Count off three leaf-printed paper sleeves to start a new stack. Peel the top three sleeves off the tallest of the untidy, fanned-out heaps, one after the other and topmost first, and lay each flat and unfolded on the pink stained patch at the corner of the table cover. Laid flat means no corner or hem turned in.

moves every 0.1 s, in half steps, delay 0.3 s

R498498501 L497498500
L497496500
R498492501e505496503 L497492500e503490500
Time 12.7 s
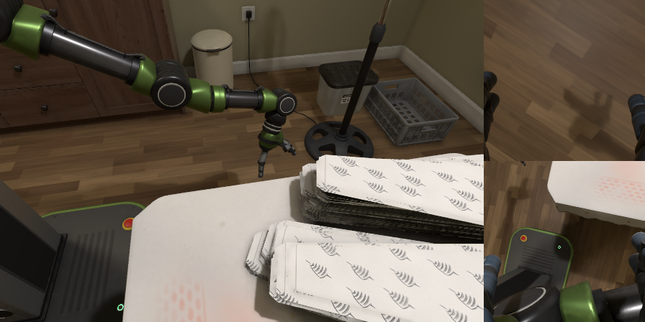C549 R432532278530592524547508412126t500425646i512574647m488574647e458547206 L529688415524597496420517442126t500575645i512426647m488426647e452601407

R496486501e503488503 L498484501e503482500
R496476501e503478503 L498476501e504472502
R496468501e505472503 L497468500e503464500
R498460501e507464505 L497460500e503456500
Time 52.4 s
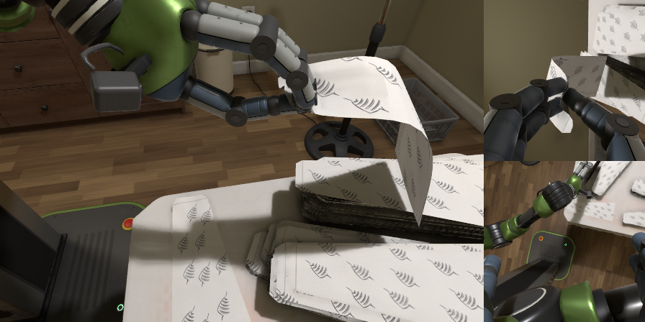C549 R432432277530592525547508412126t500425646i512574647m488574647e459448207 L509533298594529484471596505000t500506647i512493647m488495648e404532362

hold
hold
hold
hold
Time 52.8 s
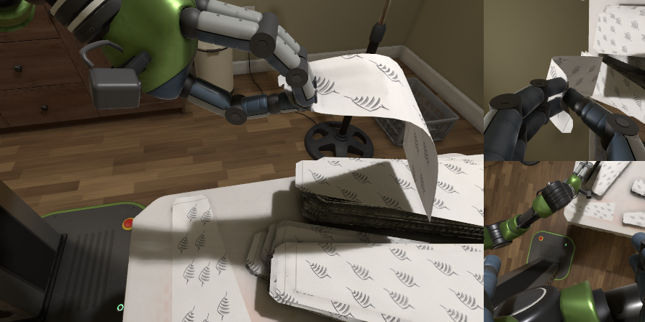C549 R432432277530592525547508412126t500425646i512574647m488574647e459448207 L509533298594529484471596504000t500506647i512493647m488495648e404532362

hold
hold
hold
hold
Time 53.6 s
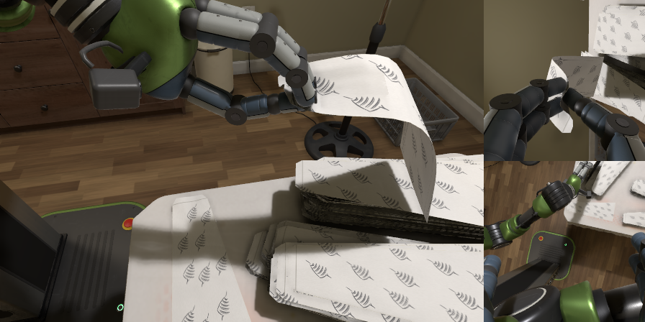C549 R432432277530592525547508412126t500425646i512574647m488574647e459448207 L509533298594529484471596504000t500506647i512493647m488495648e404532362

hold
hold
L491498502500508500500
L484496500499518498500
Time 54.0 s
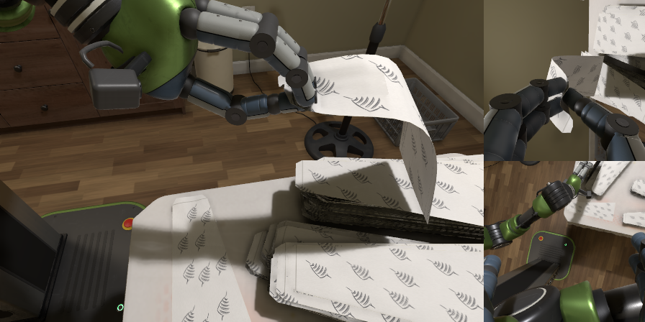C549 R432432277530592525547508412126t500425646i512574647m488574647e459448207 L509533298594529484471596504000t500506647i512493647m488495648e404532362

L474496500499530498500
L469492500499538496500
L463492499499544496500
L462492498499546496500
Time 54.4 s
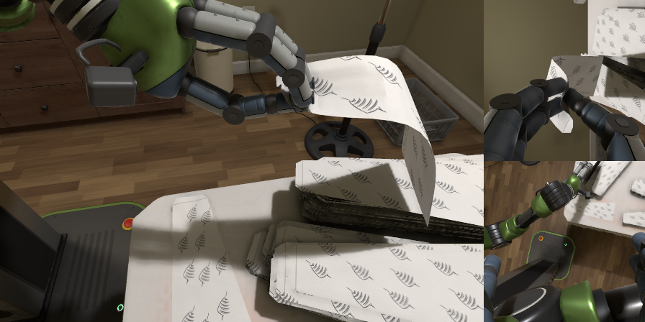C549 R432432277530592525547508412126t500425646i512574647m488574647e459448207 L509533298594529480471596506000t500506647i512494647m488495648e403533363

L462494498497548497500
L462496498497548497500
L462498498497548497500
L462500498497548497500
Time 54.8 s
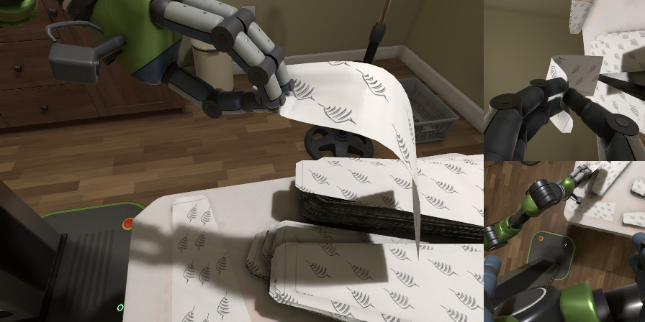C549 R432432278530592525547508412126t500425646i512574647m488574647e459448207 L503532297587527458476596511000t500506647i512494647m488495648e399535369

L462504498500548497500
L461508496502548499500
L459514495503548500500
L459518495504548502500
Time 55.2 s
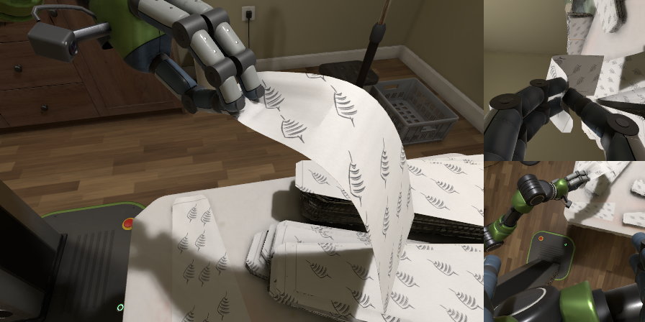C549 R432432277530592525547508412126t500425646i512574647m488574647e459448207 L496532295572525435481597517000t500506647i512494647m488495648e396537375

L459524495505548503500
L461526493505548503500
L465530495505546503500
L466538497507546502500
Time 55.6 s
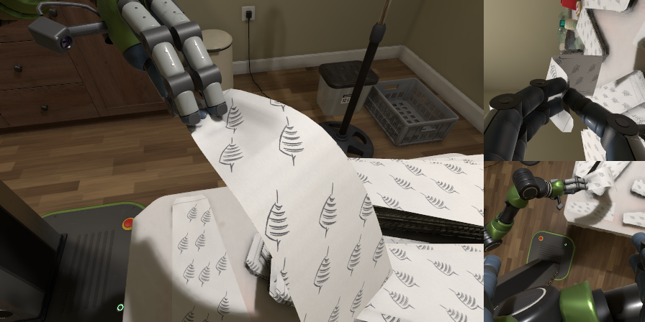C549 R432432277530592525547508412126t500425646i512574647m488574647e459448207 L489534294551526418487596523000t500506647i512494647m488495648e396537377

L467564501511540504500
L468592505515532503500
L474608519518520503500
L480608532518510503500
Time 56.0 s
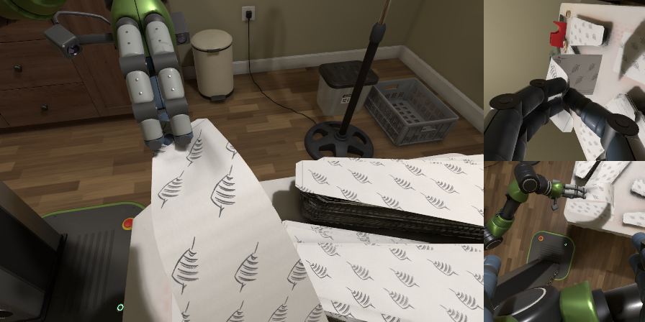C549 R432432277530592525547508412126t500425646i512574647m488574647e459448207 L483540292526530408492595529000t500506647i512494647m488495648e398537377

L484602544518504503500
L487594547517500502500
L488586546514500501500
L489578543511500501500
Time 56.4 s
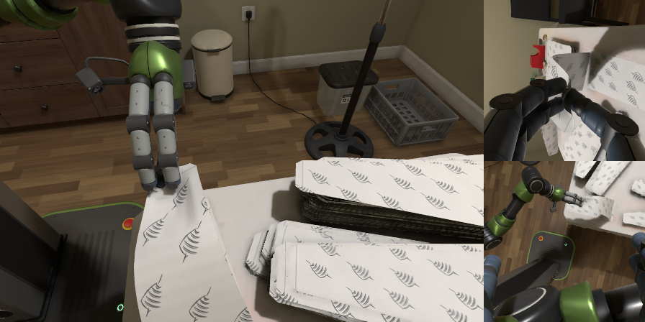C549 R432432277530592525547508412126t500425646i512574647m488574647e459448207 L478557295511539409495592539000t500506647i512494647m488495649e397537377

L490570539508500501500
L491564536508498501500
L492556528507498499500
L494546521506500501500
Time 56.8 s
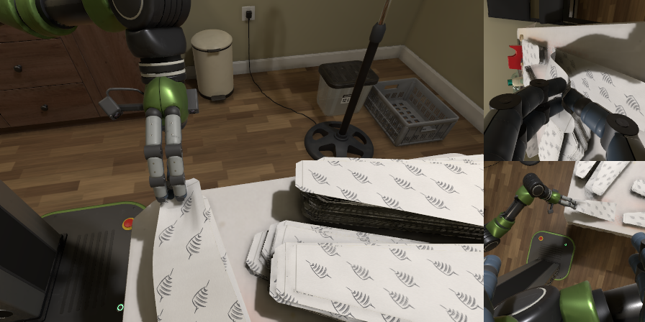C549 R432432277530592525547508412126t500425646i512574647m488574647e459448207 L476573302510547412494588546000t500506647i512494647m488495649e394538380

L496526511504500499500
L498512507
hold
hold
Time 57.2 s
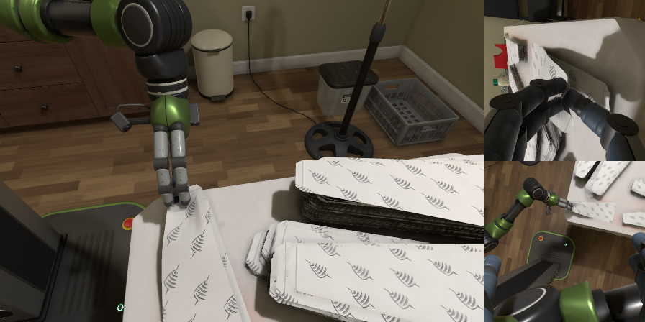C549 R432432277530592525547508412126t500425646i512574647m488574647e459448207 L475583307511550414494586550000t500506647i512494647m488495649e391538381

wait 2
L497496500503500500500t500496498i500502499m500503498
L499494498506500501500t500505499i500494500m500494499
L499494498508500501500t500515499i500486500m500485499
L497494500511500501500t500518499i500484499m500484498
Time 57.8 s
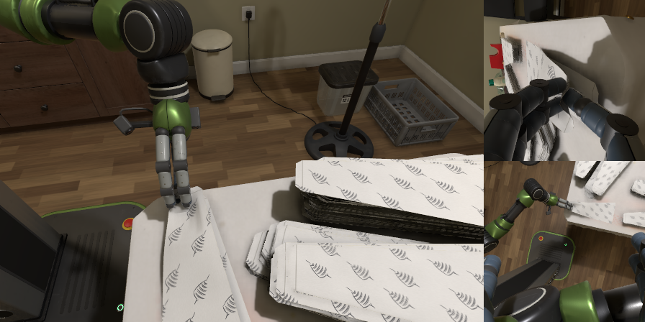C549 R432432277530592525547508412126t500425646i512574647m488574647e459448207 L475585308511552415494586551000t500506647i512494647m488495649e391538381

L496494508t500515499i500487499m500486499
L494494521508500501500
L491494530508500501500t500503500i500497500
L491494536
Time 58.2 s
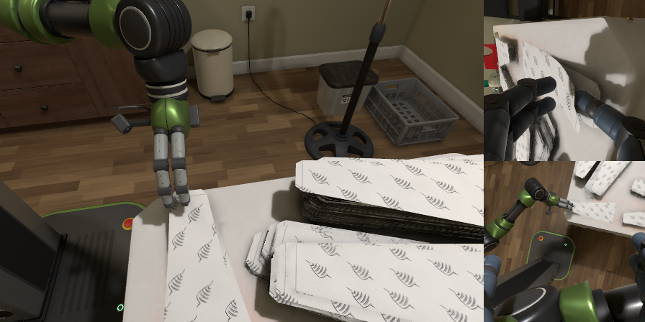C549 R432432277530592525547508412126t500425646i512574647m488574647e459448207 L475584308510556418493583556021t500520646i512481647m488482647e392538381

L493496526
L494498515503500500500
hold
hold
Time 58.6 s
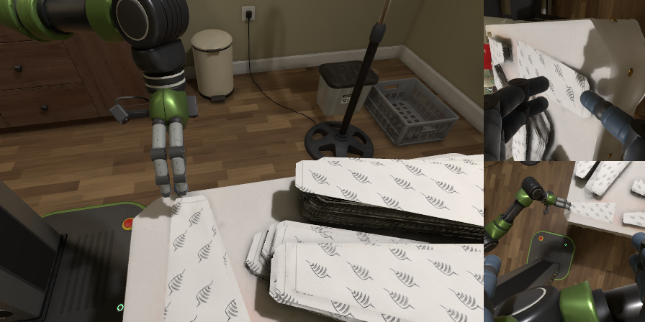C549 R432432277530592525547508412126t500425646i512574647m488574647e459448207 L474583313510559420493580559031t500525646i512476646m488477647e391538382

hold
hold
L504494502497494500500
L509488505496484498500
L518480506496474498500
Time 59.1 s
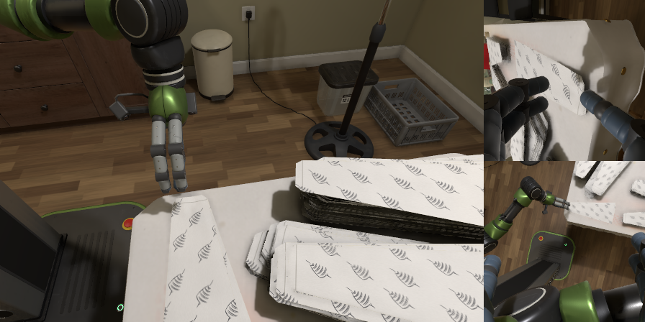C549 R432432277530592525547508412126t500425646i512574647m488574647e459448207 L474583313510560421493580560031t500525646i512476646m488476647e390538382

L523474509493466498500
L528468508493460498500
L530468509493456498500
L532468507492456496500
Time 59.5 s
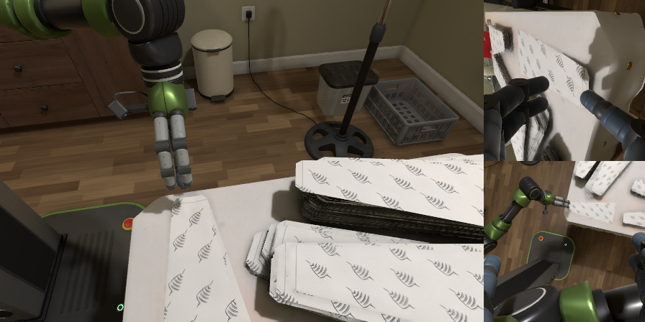C549 R432432277530592525547508412126t500425646i512574647m488574647e459448207 L476581314518559421487581557031t500525646i512476646m488476647e389539382

L532470505492456496500
L534476503495456497500
L536478499496456498500
L539482497498456501500
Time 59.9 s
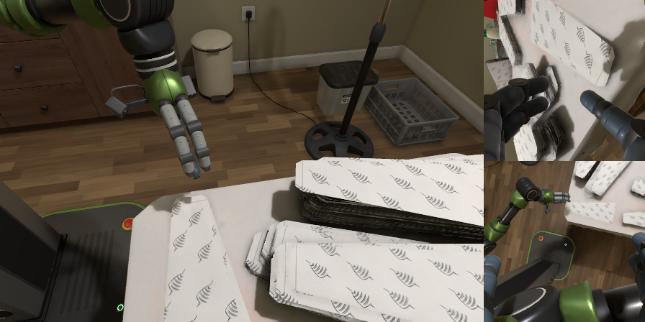C549 R432432277530592525547508412126t500425646i512574647m488574647e459448207 L482576315539555426475584549031t500525646i512476646m488476647e387539383

L541486493501456502500
L542490491501456502500
L544494490501454502500
L544494490501454502500
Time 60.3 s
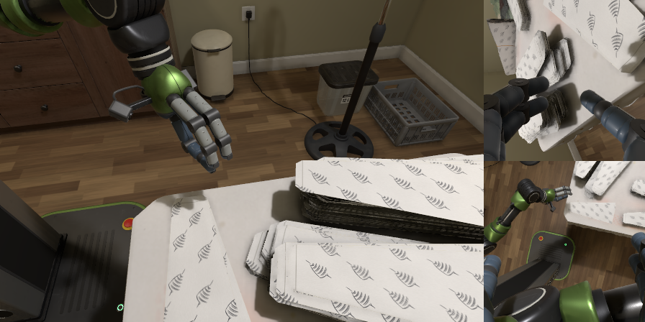C549 R432432277530592525547508412126t500425646i512574647m488574647e459448207 L489572315557553438464584539031t500525646i512476646m488476647e387539383

L542494489501454502500
L544494487501456502500
L544494487501456502500
L542494489501458504500
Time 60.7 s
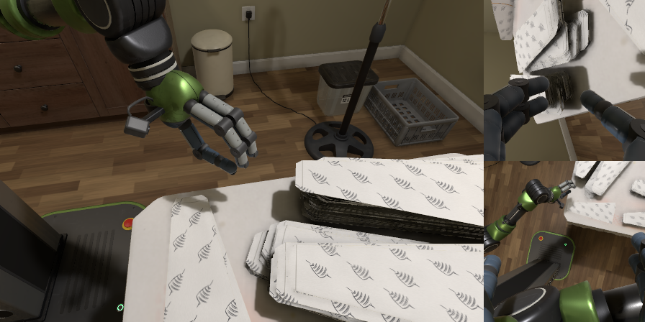C549 R432432277530592525547508412126t500425646i512574647m488574647e459448207 L497571314571555456453584529031t500525646i512476646m488476647e392538379

L539494491501460504500
L532494492501468502500
L523496494501476502500
L513498497500486500500
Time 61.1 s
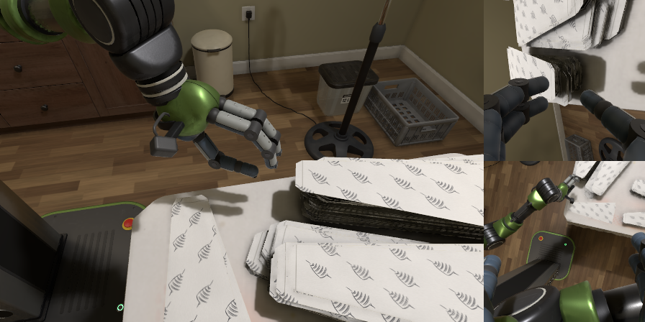C549 R432432277530592525547508412126t500425646i512574647m488574647e459448207 L505571312579556476446583516031t500525646i512476646m488476647e399536373

hold
hold
hold
L510506500t500495500i500504500m500504500
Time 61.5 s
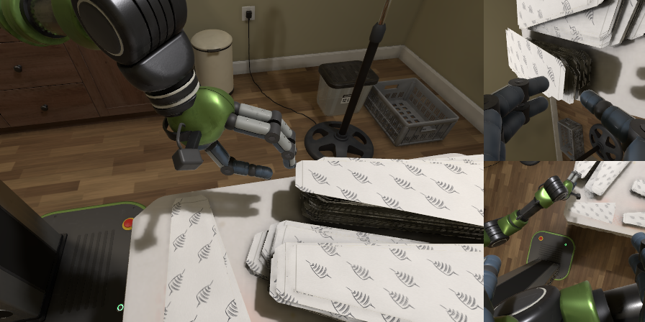C549 R432432277530592525547508412126t500425646i512574647m488574647e459448207 L510571311581557487444582509031t500525646i512476646m488476647e405534368

L524514498500500497500m500505500
L534518498t500495500i500505500
L536516496t500498499i500501500m500501500
L533510496499500498500t500497499i500502500m500501500
L530504496i500501500m500501500
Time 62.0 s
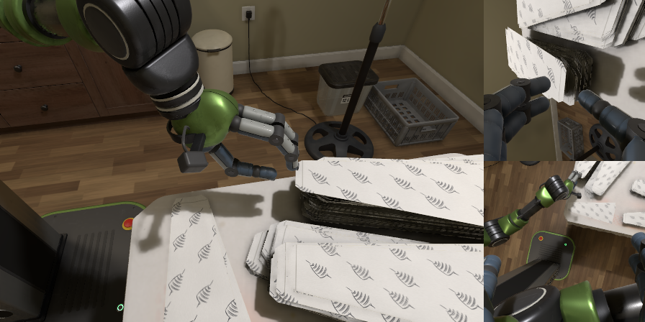C549 R432432277530592525547508412126t500425646i512574647m488574647e459448207 L512572311581557487444582509026t500522646i512479646m488479647e406533367

L529500497m500502500
L526498497
L517498499t500501501m500501500
hold
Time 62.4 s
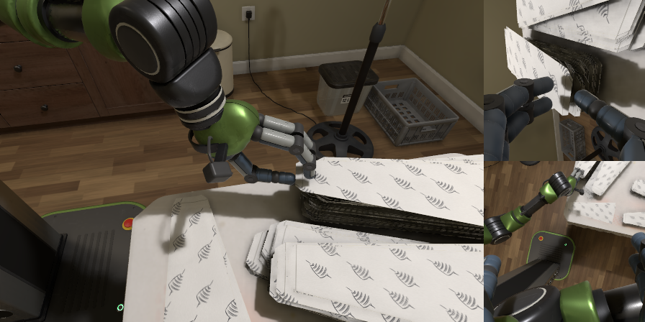C549 R432432277530592525547508412126t500425646i512574647m488574647e459448207 L518574310582556487445583508020t500518645i512481646m488481647e411531365

hold
hold
L498494501500500497500t500496500i500504500m500504500
L496492501499500493500t500495500m500505500
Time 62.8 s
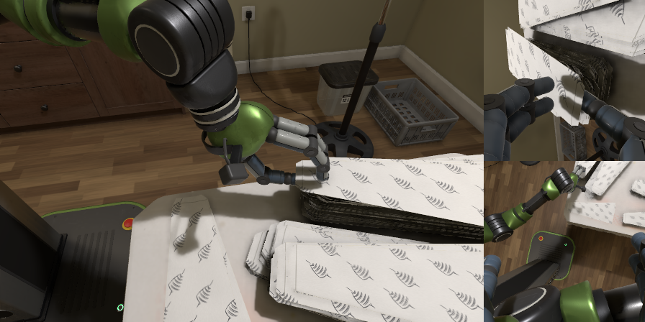C549 R432432277530592525547508412126t500425646i512574647m488574647e459448207 L522574310582556487445583508019t500519645i512482646m488482646e414529364

L496490501498500491500t500495500i500504500
L494492502498500491500t500495500i500505500m500505500
L494490502498500491500t500495500m500505500
L494490502498500491500t500494500i500505500m500505500
L494490502498500491500t500494500i500505500m500505500
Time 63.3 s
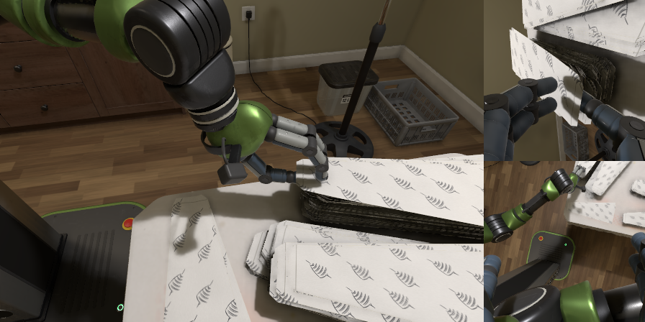C549 R432432277530592525547508412126t500425646i512574647m488574647e459448207 L521573309583554487447584508012t500515646i512485646m488486647e412530364

L494490502498500491500t500494500i500505500m500505500
L494490502500500490500t500494500i500505500m500505500
L494490502500500490500t500494500i500505500m500506500
L496490501498500491500t500495499i500506499m500506499
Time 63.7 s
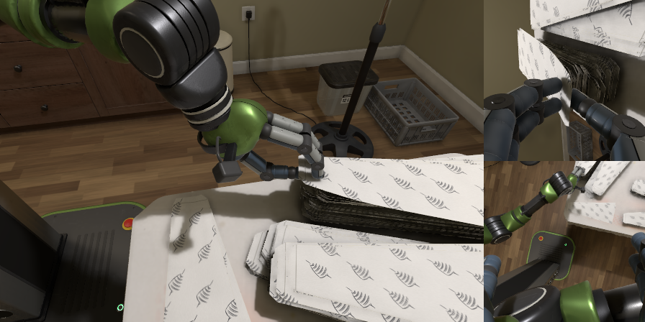C549 R432432277530592525547508412126t500425646i512574647m488574647e459448207 L521572310586549486451587507001t500508646i512490647m488492647e410531365

L496488501498500491500t500497499i500507500m500507499
L493476501498500491500t500495498i500503499m500504498
L490460503500500490500t500493497i500504498m500505498
L487438503498500488500m500505498
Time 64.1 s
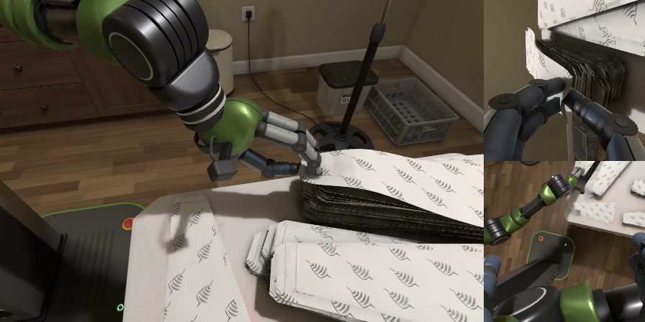C549 R432432277530592525547508412126t500425646i512574647m488574647e459448207 L520570310588545486456590507000t500506647i512493648m488494648e408532366

L484422505497502487500
L474406506497506487500
L465396508498512488500
L459388510498516488500
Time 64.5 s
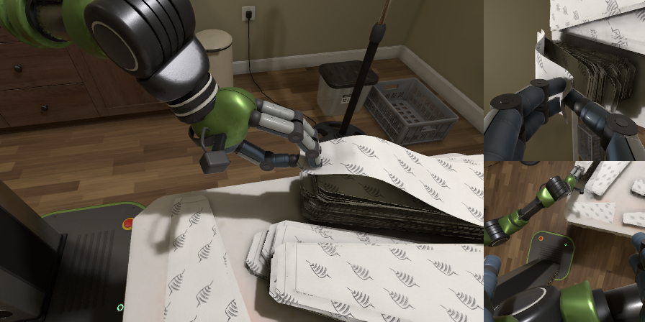C549 R432432277530592525547508412126t500425646i512574647m488574647e459448207 L519564310591539486461592506000t500506647i512493648m488494648e406533368

L458390511498518491500
L464404509498514491500
L472428507499510493500
L483458504499506496500
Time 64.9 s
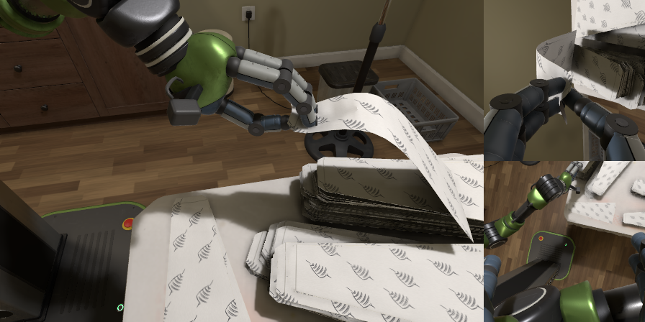C549 R432432277530592525547508412126t500425646i512574647m488574647e459448207 L514547311592533480468594507000t500506647i512493648m488494648e401535370

hold
hold
L498498501
hold
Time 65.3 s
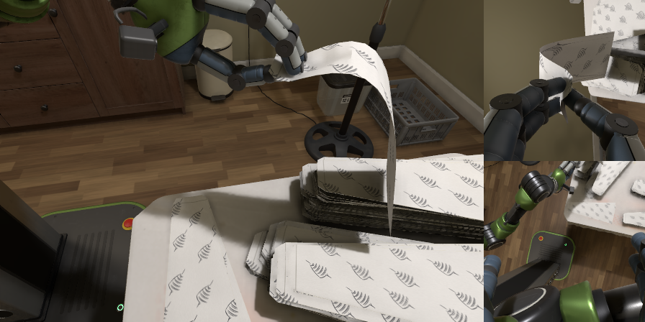C549 R432432277530592525547508412126t500425646i512574647m488574647e459448207 L509534312592529473472596508000t500506647i512493648m488494648e399536372

hold
hold
hold
hold
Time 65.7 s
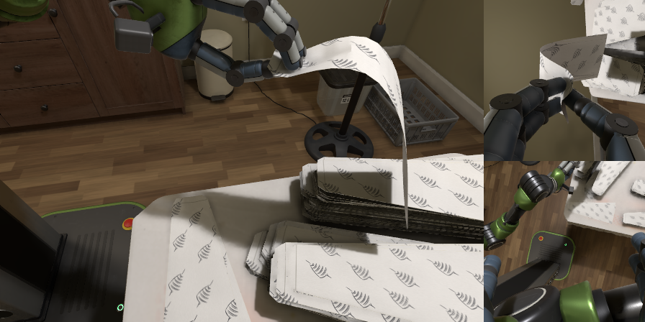C549 R432432277530592525547508412126t500425646i512574647m488574647e459448207 L509533312592529472472596508000t500506647i512493648m488494648e399536372

hold
hold
hold
hold
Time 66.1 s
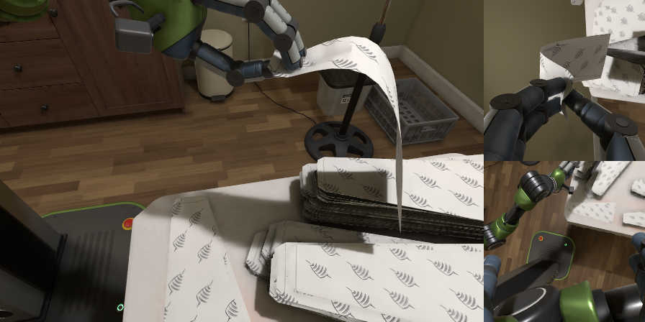C549 R432432277530592525547508412126t500425646i512574647m488574647e459448207 L509533312592529473472596508000t500506647i512493648m488494648e399536372

hold
hold
hold
hold
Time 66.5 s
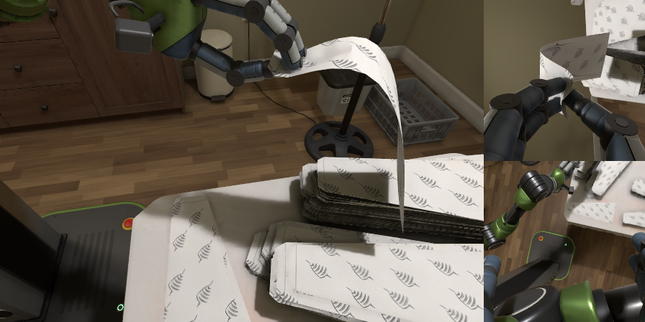C549 R432432277530592525547508412126t500425646i512574647m488574647e459448207 L509533312592529473472596508000t500506647i512493648m488494648e399536372

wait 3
L490496498499508498500
L480494491499516498500
L468494483497528497500
L458492477499536496500
L453492474498542494500
L452492472498544494500
